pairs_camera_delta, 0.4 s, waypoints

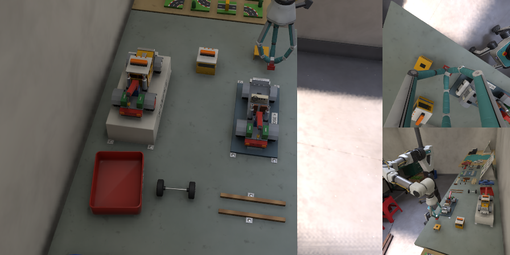R 237 -204 1381, -3 65 76, -12 76 -65, 9, tips 0 -10 198, 10 5 199, -9 5 199. Camera 1016, 3 -61 -79

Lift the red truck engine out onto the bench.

position x=+0 y=+17 z=+26 rotation rx=+0.2 ry=-0.3 rz=-0.2 grip=-9 thumb thumb_x=+0 thumb_y=+0 thumb_z=+0 index index_x=-1 index_y=-1 index_z=+0 middle middle_x=+1 middle_y=-1 middle_z=+0
